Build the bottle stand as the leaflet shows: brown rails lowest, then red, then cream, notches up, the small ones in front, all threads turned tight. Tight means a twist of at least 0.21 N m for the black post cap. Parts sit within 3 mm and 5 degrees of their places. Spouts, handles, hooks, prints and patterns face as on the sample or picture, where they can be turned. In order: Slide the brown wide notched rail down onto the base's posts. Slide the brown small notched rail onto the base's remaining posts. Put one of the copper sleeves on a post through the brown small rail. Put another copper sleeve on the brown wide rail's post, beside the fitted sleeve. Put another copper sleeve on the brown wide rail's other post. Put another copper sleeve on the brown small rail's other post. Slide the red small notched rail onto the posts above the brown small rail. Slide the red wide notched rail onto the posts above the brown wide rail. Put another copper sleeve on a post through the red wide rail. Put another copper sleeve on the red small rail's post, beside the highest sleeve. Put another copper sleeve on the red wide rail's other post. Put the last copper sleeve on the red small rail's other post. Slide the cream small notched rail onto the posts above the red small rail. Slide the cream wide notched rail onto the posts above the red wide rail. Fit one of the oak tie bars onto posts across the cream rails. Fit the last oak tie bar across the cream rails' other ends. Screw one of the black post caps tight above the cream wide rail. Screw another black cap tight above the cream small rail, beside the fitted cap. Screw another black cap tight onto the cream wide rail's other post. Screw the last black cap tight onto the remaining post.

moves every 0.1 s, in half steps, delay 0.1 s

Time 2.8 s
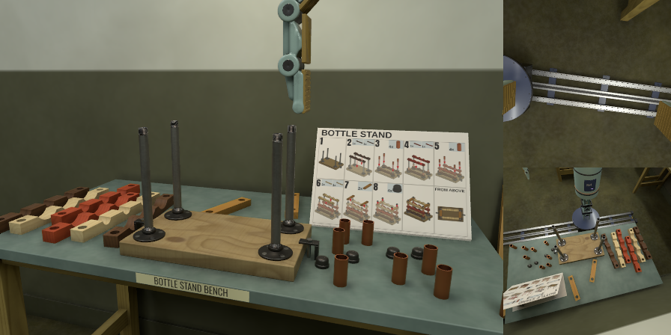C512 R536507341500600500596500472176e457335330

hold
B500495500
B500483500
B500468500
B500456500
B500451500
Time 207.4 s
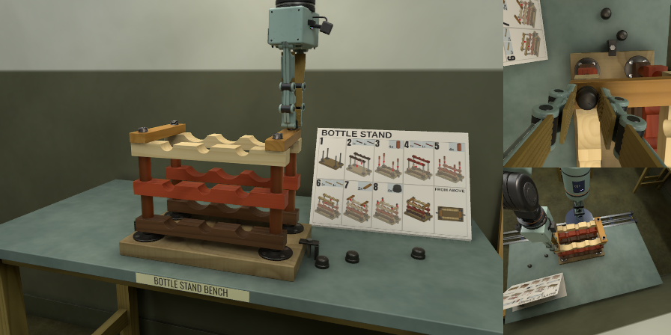C512 R524521481500600500449500414031e471362406

R500500500500580500500
R500500500500580500500
R500500500500580500500
R500500500500580500500
R500500500500580500500
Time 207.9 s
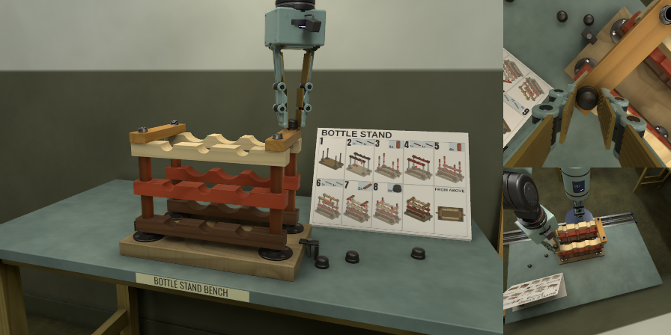C512 R524521481500600500402500481031e471362406

R500500500500580500500
R500500500500580500500
R500500500500562500500
R500500500500528500500
hold
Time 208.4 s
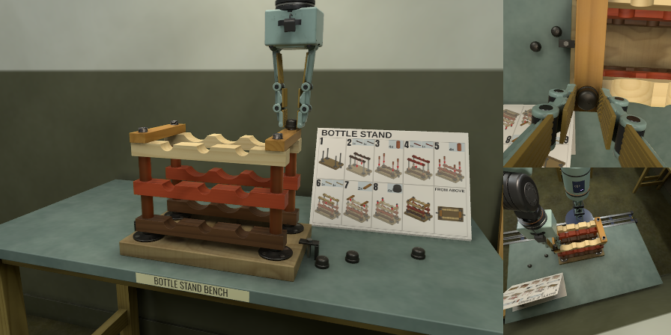C512 R524521481500600500408500539031e471363406

hold
R500500500500500500510
R500500500500500500508
hold
hold
R500500500500494500500
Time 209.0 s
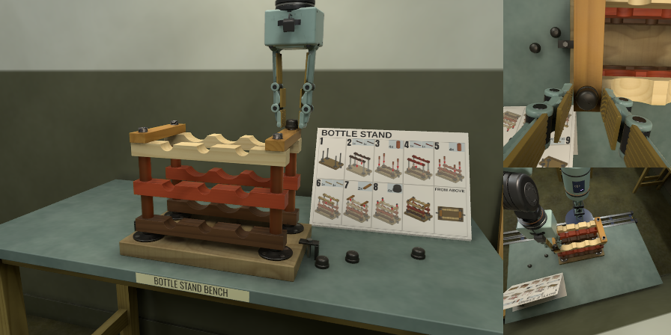C512 R524521481500600500408500539039e471363406

R500500500500466500500
R500500500500436500500
R500500500500420500500
R500500500500418500500
R500500500500420500500
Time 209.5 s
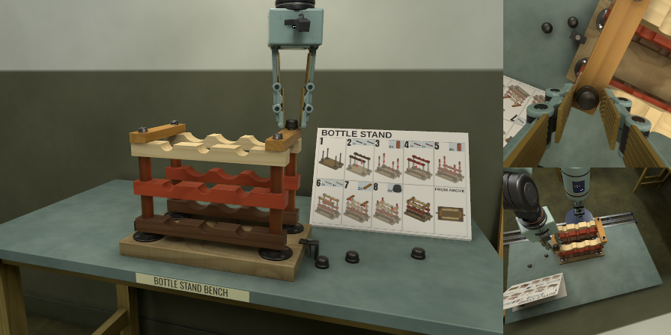C512 R524521481500600500400500491039e471363406

R500500500500420500500
R500500500500418500500
R500500500500420500500
R500500500500420500500
R500500500500418500500
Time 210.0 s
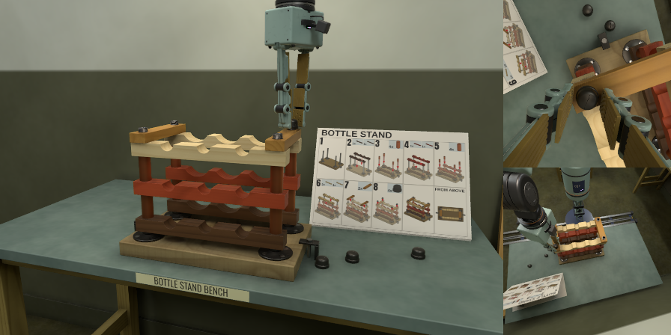C512 R524521481500600500435500424039e471362406

R500500500500418500500
R500500500500420500500
R500500500500420500500
R500500500500420500500
R500500500500420500500
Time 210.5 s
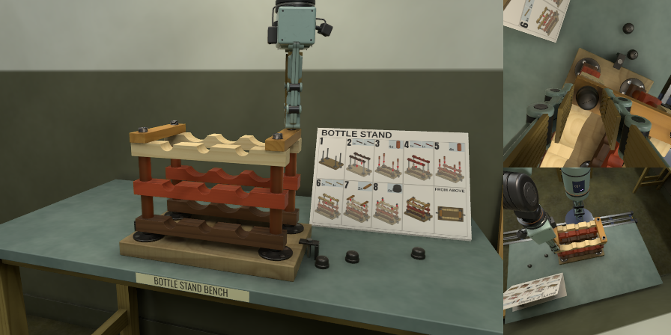C512 R524521481500600500507500400039e471362406

R500500500500420500500
R500500500500420500500
R500500500500420500500
R500500500499418498500
R500500500499418498500
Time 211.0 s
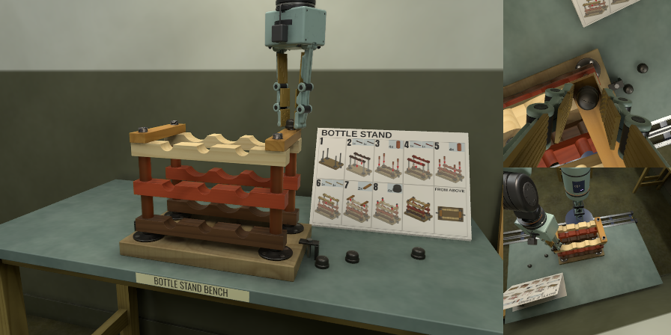C512 R524521481500600500574500433039e471363406

R500500500500420500500
R500500500500420500500
R500500500500420500500
R500500500500420500500
R502500499500420500500
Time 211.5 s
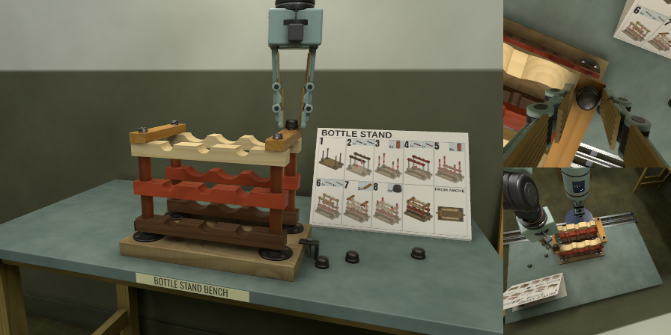C512 R524521481500600500600500504039e471363406

R500500500500418500500
R500500500500418500500
R500500500500420500500
R500500500500420500500
R500500500500420500500
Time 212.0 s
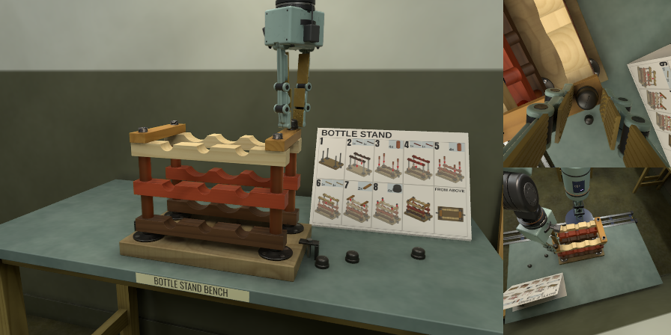C512 R524521481500600500568500573039e471363406

R500500500500420500500
R500500500500420500500
R500500500500420500500
R500500500500420500500
R500500500500418500500
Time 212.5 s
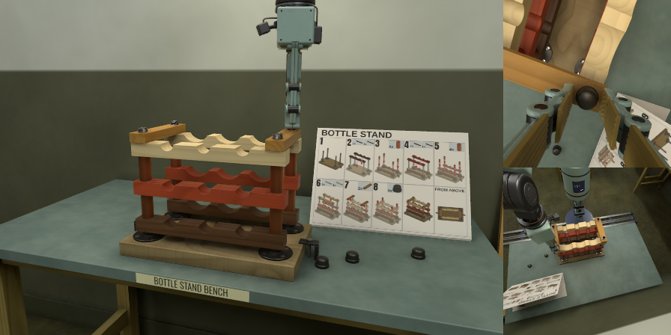C512 R524521481500600500498500600039e471363406

R500500500500418500500
R500500500500420500500
R500500500500430500481
R500500500500462500500
R500500500500492500500
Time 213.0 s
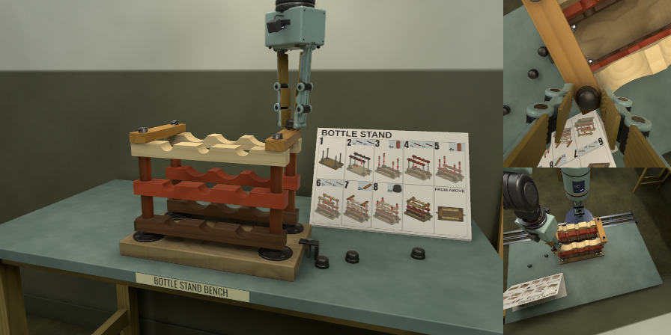C512 R524521481500600500433500575039e471363406

R500500500500508500500
R500500500500522500500
R500500500500548500500
R500500500500570500500
R500500500500580500500
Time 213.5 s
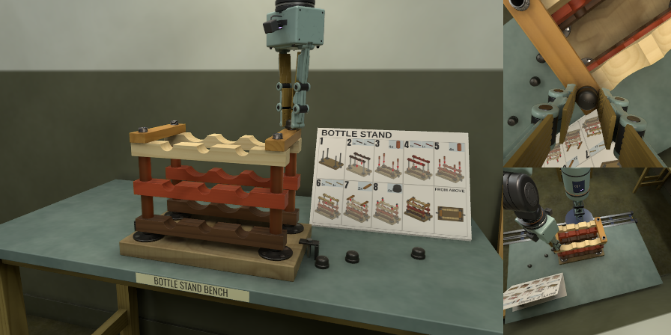C512 R524521481500600500461500592031e471363406

R500500500500580500500
R500500500500580500500
R500500500500580500500
R500500500500580500500
R500500500500580500500
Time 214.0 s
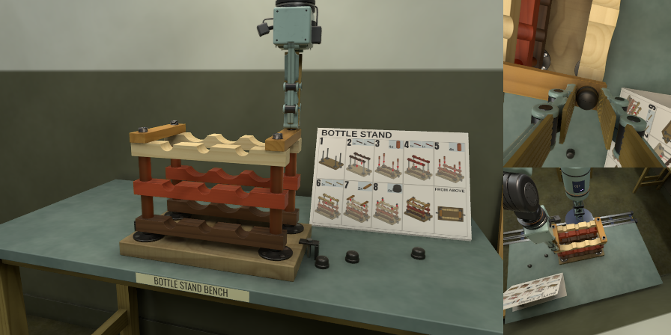C512 R524521481500600500529500596031e471363406

R500500500500580500500
R500500500500580500500
R500500500500580500500
R500500500500580500500
R500500500500580500500
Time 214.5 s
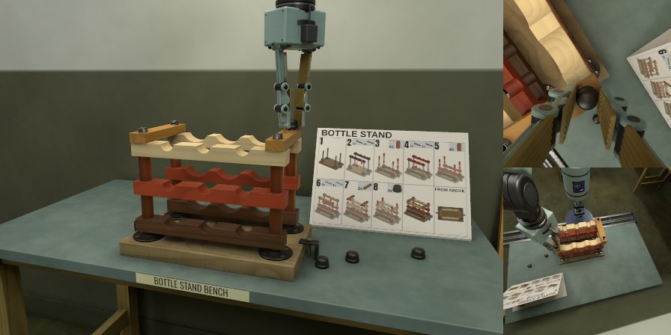C512 R524521481500600500587500549031e471363406

R500500500500580500500
R500500500500580500500
R500500500500580500500
R500500500500580500500
R500500500500580500500
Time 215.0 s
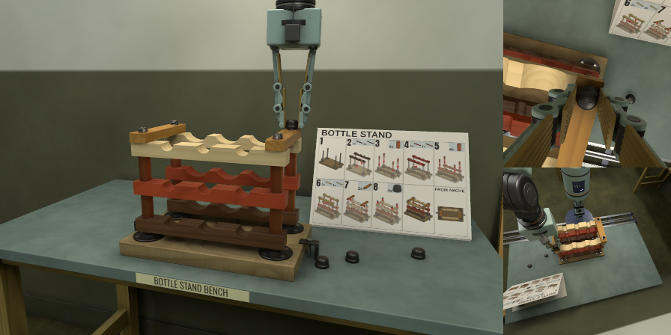C512 R524521481500600500597500474031e471363406

R500500500500578500500
R500500500500580500500
R500500500500580500500
R500500500500580500500
R500500500500580500500
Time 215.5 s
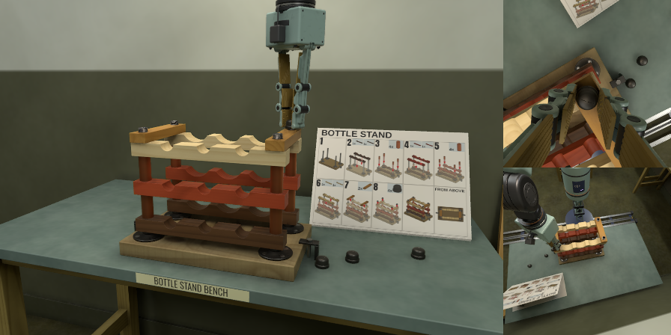C512 R524521481500600500552500415031e471363406

R500500500500580500500
R500500500500580500500
R500500500500580500500
R500500500500580500500
R500500500500580500500
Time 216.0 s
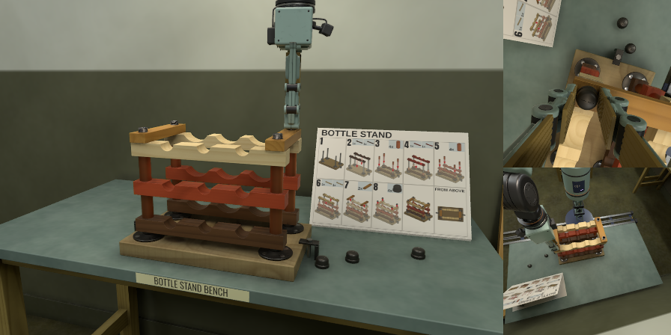C512 R524521481500600500478500402031e471363406

R500500500500580500500
R500500500500580500500
R500500500500580500500
R500500500500578500500
R500500500500580500500
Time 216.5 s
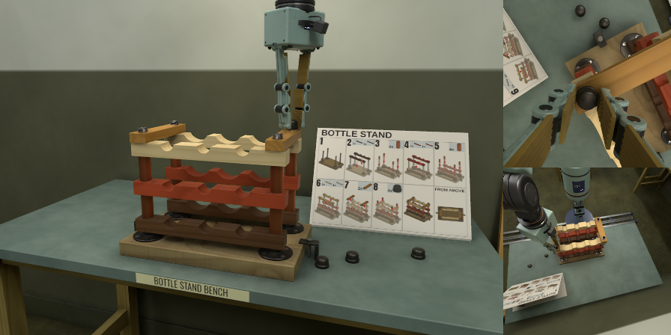C512 R524521481500600500417500445031e471363406

R500500500500580500500
R500500500500580500500
R500500500500580500500
R500500500500580500500
R500500500500564500500
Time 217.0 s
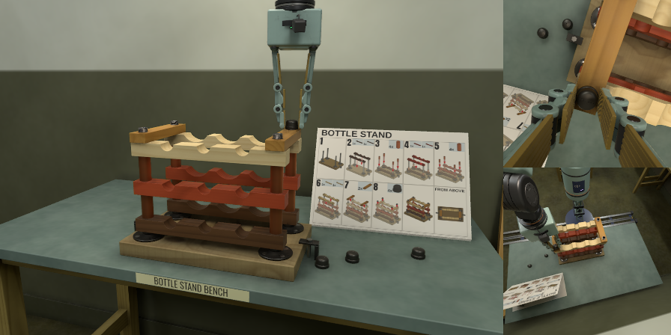C512 R524521481500600500402500518031e471363406

R500500500500532500500
hold
hold
R500500500500500500510
R500500500500500500508
hold
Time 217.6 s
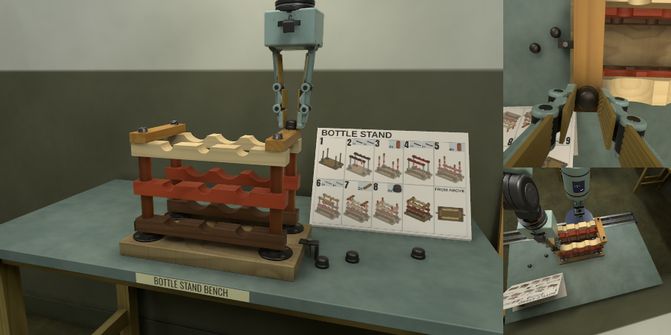C512 R524521481500600500408500539031e471363406

hold
R500500500500496500500
R500500500500468500500
R500500500500438500500
R500500500500422500500
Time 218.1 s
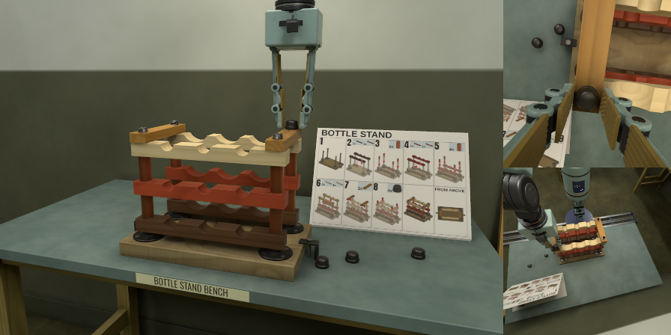C512 R524521481500600500403500523039e471363406

R500500500500418500500
R500500500500420500500
R500500500500420500500
R500500500500420500500
R500500500500418500500
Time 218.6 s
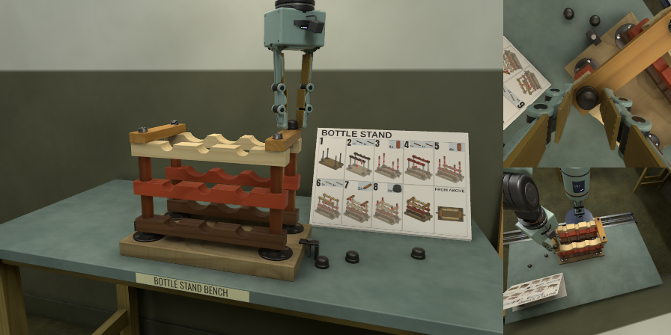C512 R524521481500600500414500449039e471363406

R500500500498418501500
R500500500498420501500
R500502500500420500500
R499500498500420500500
R500500500500420500500
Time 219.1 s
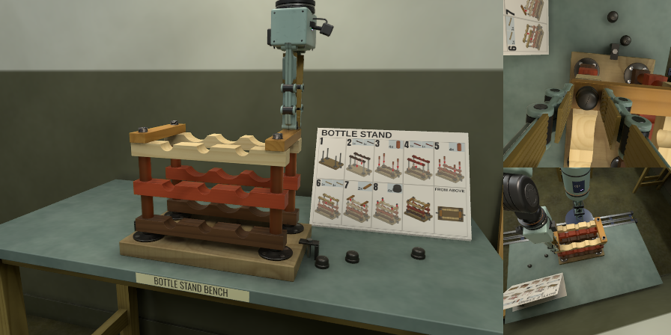C512 R524522481500600500475500403039e471363406

R501500502500420500500
R500500500500420500500
R500500500500420500500
R500500500500420500500
R500500500500420500500
